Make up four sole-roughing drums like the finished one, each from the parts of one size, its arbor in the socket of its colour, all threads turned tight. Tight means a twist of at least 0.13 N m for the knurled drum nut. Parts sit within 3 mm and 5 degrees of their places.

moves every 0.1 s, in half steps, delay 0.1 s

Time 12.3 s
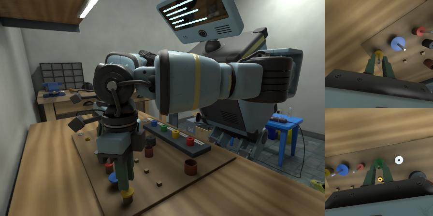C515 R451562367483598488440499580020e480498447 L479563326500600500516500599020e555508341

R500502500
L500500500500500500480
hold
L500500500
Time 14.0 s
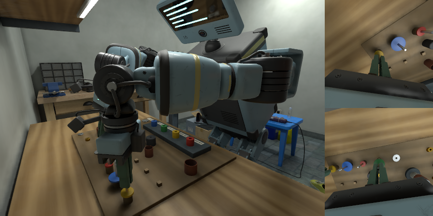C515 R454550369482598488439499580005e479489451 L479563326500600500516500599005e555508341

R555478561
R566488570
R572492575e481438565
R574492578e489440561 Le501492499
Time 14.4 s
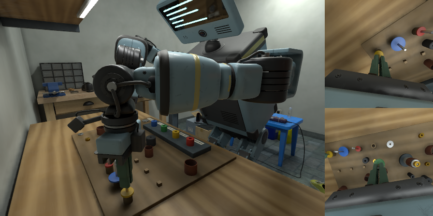C515 R467546383482597487439499579005e473476465 L479563326500600500516500599005e555508341

R574492578
R574492578e486468555
R573492577e479488550
R574490578499500499500e476498548
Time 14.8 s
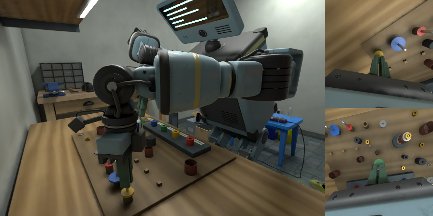C515 R483544400481597487439499579005e470468476 L480563326501600500516500599005e555507341

R572490575e476508539
R569494570e484506529
R557510557
R539524541
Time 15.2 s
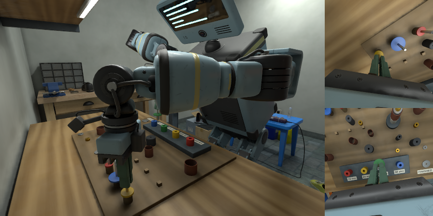C515 R497543414481597486439500579005e467468483 L479563326501600500516500599005e555507341

R521530522
R508528509
R501518501
R501506499
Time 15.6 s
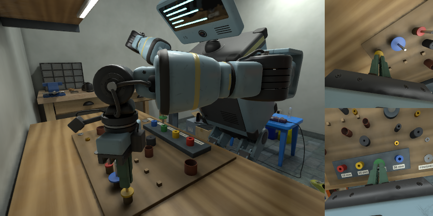C515 R500548417482597487439499579005e466470483 L479563326500600500516500599005e555507341

R501500499
hold
hold
R501506499
R502514496
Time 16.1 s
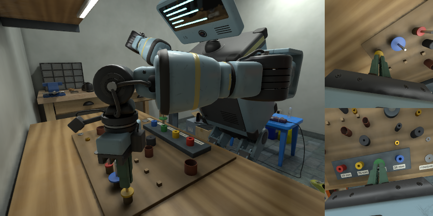C515 R500549417482597486439500579005e466470482 L479563326500600500516500599005e555507341

R502520496
R501520499
R501512501
hold
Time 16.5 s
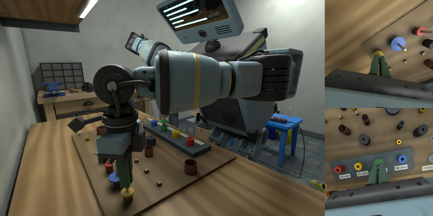C515 R500552416482597486439500579005e466472480 L479563326500600500516500599005e555507341

hold
R499508501 L500486500
R499516501 L500472500
R497518500 L501450504
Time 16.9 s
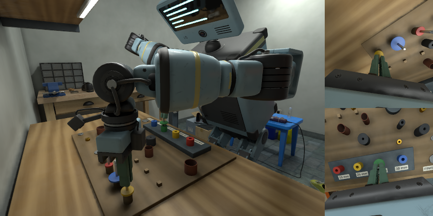C515 R500554416482597486439500579005e466473480 L479560326500600500516500599005e555506341

R499516499 L505436511
R499510499 L515440533
R500504500500500503511 L524462557e536478480
L535480577e540482476
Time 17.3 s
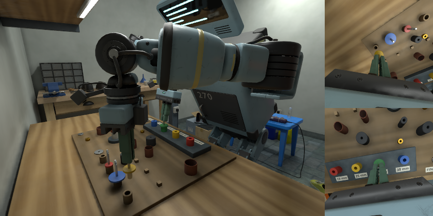C515 R500556416482597486439500579010e465474479 L482548333500600500516500599005e559501339

R500498500 L542488590e539488477
R500488500 L541490596e532492481
R499472501 L541492599e520496486
R496450501500502500500 L543492600e516494490
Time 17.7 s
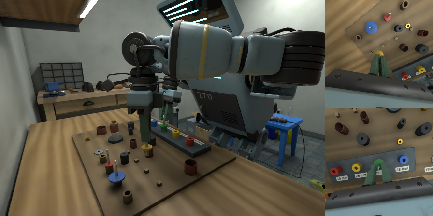C515 R500554416481597486439499579016e466473480 L491546353500600499516501599005e566498335

R491440503500504497530 L543494600
R473454512500510494500 L543494600
R451480524502516493500 L541494599e494490506
R428504538503524489500 L541492599e491482508
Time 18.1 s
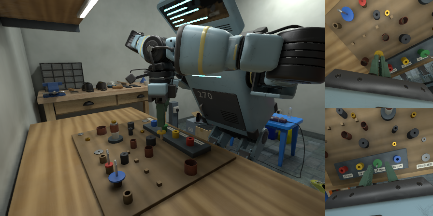C515 R494544419483598488445501583046e464470488 L500544374500600500516500599005e567497335

R415518545505530487500 L541492599
R408524546506532486500e471528571 L540494594
R407524547506532486500 L536496587
R410524547507532487500 L528512567
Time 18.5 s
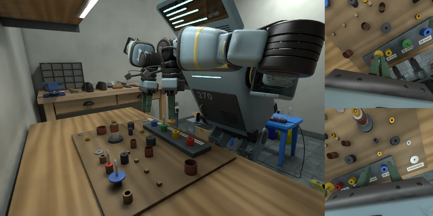C515 R476549429492600494465502594046e458476503 L509543394500600500516500599005e562494338

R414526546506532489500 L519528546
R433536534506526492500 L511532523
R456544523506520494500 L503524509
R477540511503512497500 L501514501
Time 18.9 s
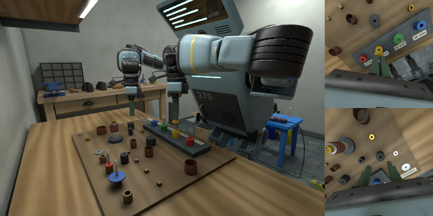C515 R461556437499600500485500599046e455483511 L512548400500600500516500599005e560496339

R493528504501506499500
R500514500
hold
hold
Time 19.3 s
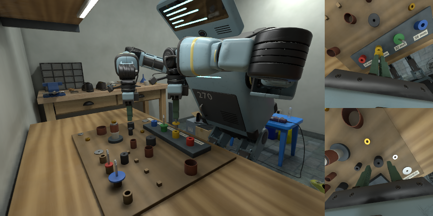C515 R460560437500600501487499599046e454485511 L512549400500600500516500599005e560497339

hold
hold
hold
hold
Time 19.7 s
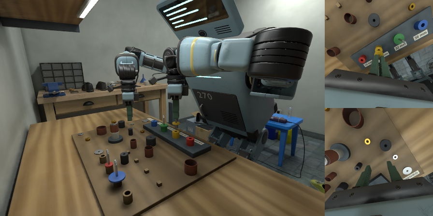C515 R460560437499600501487499599046e454485511 L512549400500600500516500599005e560497339

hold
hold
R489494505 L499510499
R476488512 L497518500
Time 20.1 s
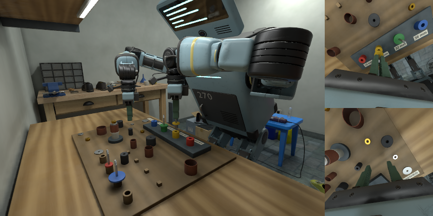C515 R459560438499600501487499599046e454485511 L512550400500600500516500599005e560497339

R456478520e504490527 L497522500
R443474527 L499520501
R447490526
R458512520 L500504500
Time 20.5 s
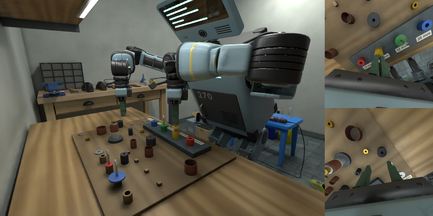C515 R450556442500600500487499599046e455484516 L512554400500600500516500599005e559499339

R474522511
R491522503
R500514500
hold
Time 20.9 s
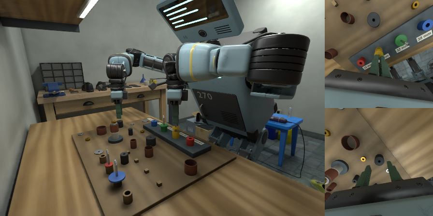C515 R446560444500600501487499599046e454487518 L512554400500600500516500599005e559499339

hold
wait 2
R496496501 L500508500
R493494504 L500516500
R494498503 L500520500
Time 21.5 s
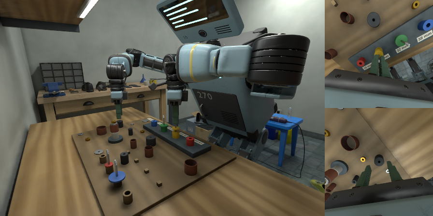C515 R445559444499600501487499599046e454487518 L512555400500600500516500599005e559500339

R496504501 L500516500
R497506500
L500502500500500500511
hold
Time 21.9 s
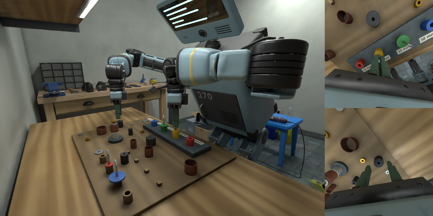C515 R445560445500600501487499599046e454487518 L512557400500600500516500599006e559501339

hold
hold
L500498500
L500486500
L499470499
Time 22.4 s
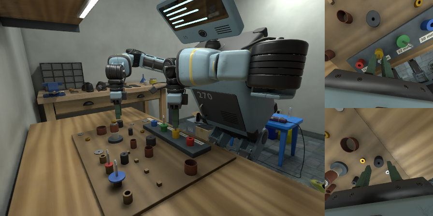C515 R445560444500600501487499599046e454487518 L512556400500600500517500599016e559501339

Re500500500 L497450497e506466503
L493438490500500500504
L478448468
L463470444
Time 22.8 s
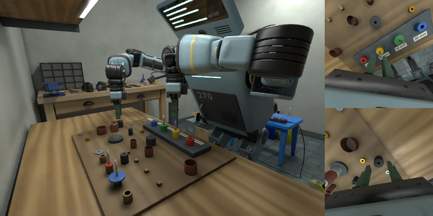C515 R445560445499600501487499599046e454487518 L509545397500600500517500599020e561495339

L450488424
L441498412
L437502408e503504497
L437504408
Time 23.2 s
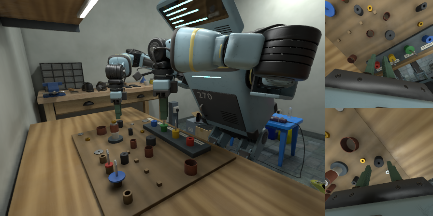C515 R445560444499600501487499599046e454487518 L497544379501600501516499599020e562496338

L437502411
L437504411
L436502409
L437504411
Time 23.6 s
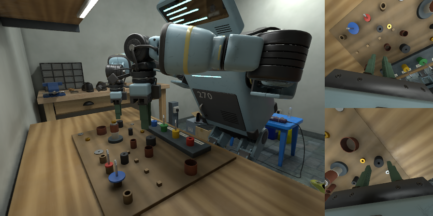C515 R445560444499600501487499599046e454487518 L484544360501600501516499599020e558498340

L439504412499502501500e460500530
L441504418e452498540
L454516434
L467532454
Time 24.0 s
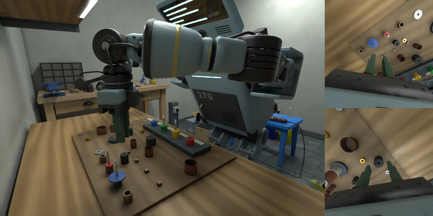C515 R445560445499600501487499599046e454487518 L472546343501600501517499598020e549499348

L482536476
L492528491
L497516497
hold
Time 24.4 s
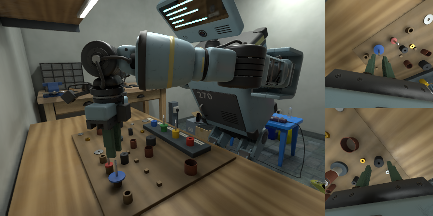C515 R445560444499600501487499599046e454487518 L470552339500600500517500598020e546502350

L499500501
hold
hold
hold
R500508500 L500510500
